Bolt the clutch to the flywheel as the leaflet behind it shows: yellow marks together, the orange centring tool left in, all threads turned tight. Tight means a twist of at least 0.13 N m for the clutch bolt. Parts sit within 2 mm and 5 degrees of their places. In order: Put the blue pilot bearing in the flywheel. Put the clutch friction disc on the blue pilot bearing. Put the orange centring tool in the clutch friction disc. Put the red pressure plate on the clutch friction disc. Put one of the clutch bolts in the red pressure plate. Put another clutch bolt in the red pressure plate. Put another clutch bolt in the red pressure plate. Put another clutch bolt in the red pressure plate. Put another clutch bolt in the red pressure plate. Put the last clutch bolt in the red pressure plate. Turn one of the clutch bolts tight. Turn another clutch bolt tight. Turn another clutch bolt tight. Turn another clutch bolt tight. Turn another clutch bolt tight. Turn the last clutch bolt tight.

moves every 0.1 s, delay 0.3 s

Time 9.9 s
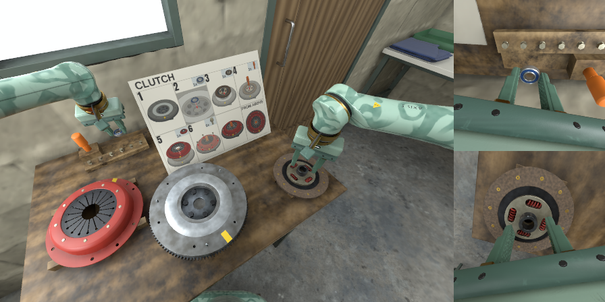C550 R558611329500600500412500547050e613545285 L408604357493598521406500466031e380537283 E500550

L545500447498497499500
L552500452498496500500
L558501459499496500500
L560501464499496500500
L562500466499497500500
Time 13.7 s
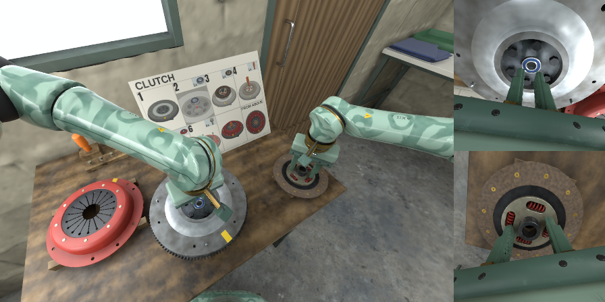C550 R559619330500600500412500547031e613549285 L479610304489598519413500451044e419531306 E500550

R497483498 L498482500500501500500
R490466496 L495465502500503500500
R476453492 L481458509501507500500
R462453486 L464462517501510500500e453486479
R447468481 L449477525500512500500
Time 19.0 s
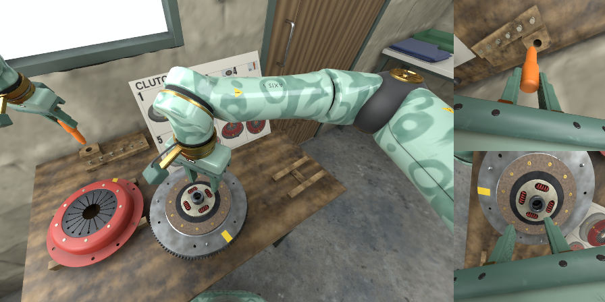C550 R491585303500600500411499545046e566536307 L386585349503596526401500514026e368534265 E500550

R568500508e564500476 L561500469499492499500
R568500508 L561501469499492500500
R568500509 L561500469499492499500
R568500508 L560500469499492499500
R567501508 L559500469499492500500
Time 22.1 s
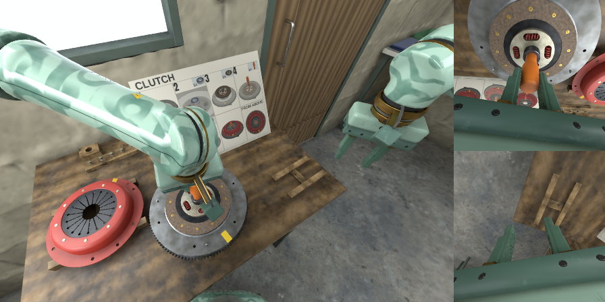C550 R571582313500600500411500545046e627532268 L480594303492597525405500469026e418519303 E500550

hold
hold
hold
L500500500500500500518
hold
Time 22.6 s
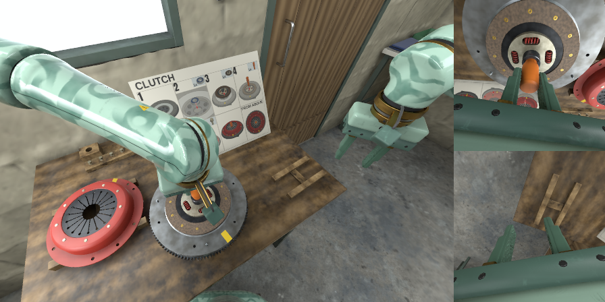C550 R571582313500600500411500545046e627532268 L480597304492597525405500469026e418521304 E500550

hold
L500500499
L500490499
L499473499
L489462502498500499500
L470463505494500498500
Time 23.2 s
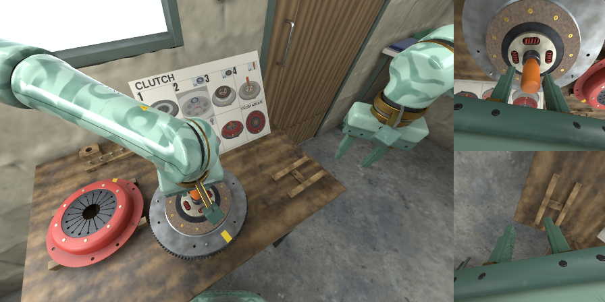C550 R571582313500600500411500545046e627532268 L480597303492597525405500469044e418520304 E500550

L452475509492500498500e437503472
L439488511491500497500e431516464
L434498512491500498500e436521459
L433500513492500498500e443521455
L436500512493500498500
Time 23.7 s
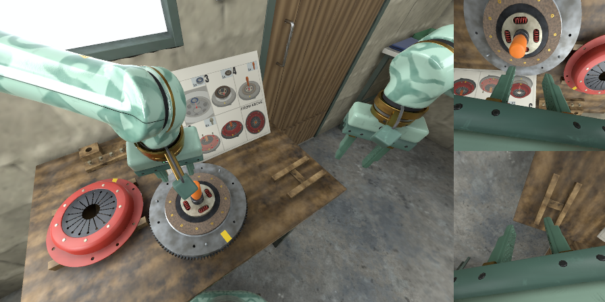C550 R571582313500600500411500545046e627532268 L466581306495598517405501470044e395516292 E500550

L442500510493500499500
L452501508494500499500
L463501507495500500500
L476500505497500500500
L489500502
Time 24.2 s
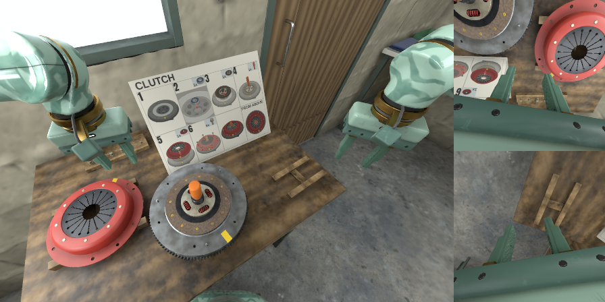C550 R571582313500600500411500545046e627532268 L434581312499600504405501470044e373525271 E500550

hold
hold
hold
B500500503
B499499512
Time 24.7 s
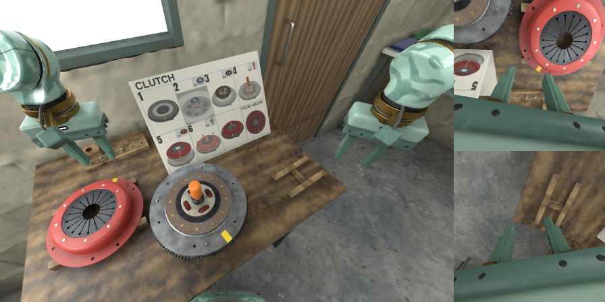C550 R571582313500600500411500545046e627532268 L426581314500600500405500470044e370526268 E500550

B498499526
B497498539
B496497552
B495496562
B494496570
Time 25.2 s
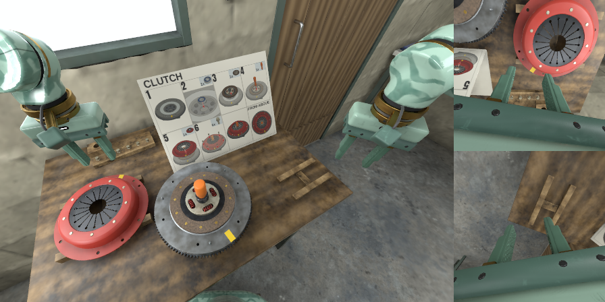C550 R571582313500600500411500545046e627532268 L426581314500600500405500470044e370526268 E500550

B494496575
B494496578
B494496578
B493496576
B494496570
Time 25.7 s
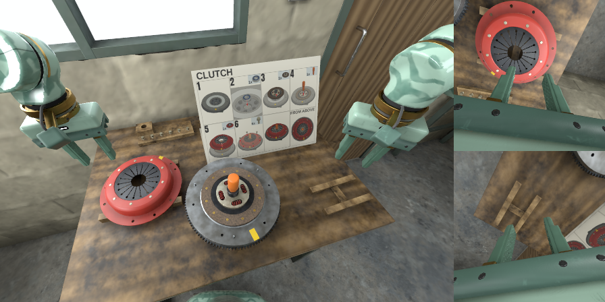C550 R571582313500600500411500545046e627532268 L426581314500600500405500470044e371526268 E500550

B495496562
B496497551
B497498540
B498499527
B499500512
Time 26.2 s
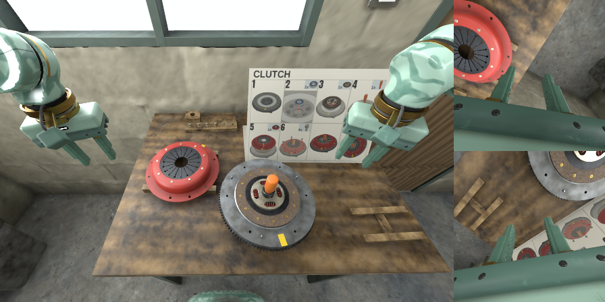C550 R571582313500600500411500545046e627532268 L426581314500600500405500470044e371526268 E500550

hold
hold
hold
hold
R483502506498508501494 L515508503500516500540
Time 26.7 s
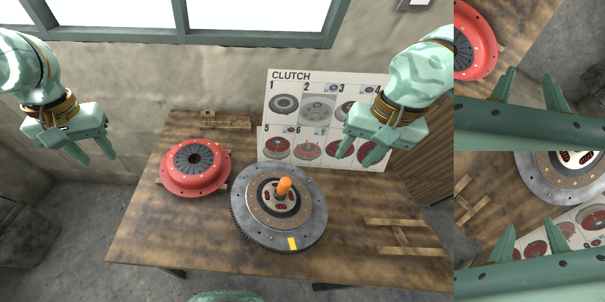C550 R571582313500600500411500545046e627532268 L426581314500600500405500470044e370526268 E500550

R466505513495517503500 L530516507500534500540
R451508521493525505500 L540522510500545500538
R444510524493529506500 L543523511500548499500
R438509525494531507500 L545523509501550499500
R436509526495532509500 L546524509501552499500
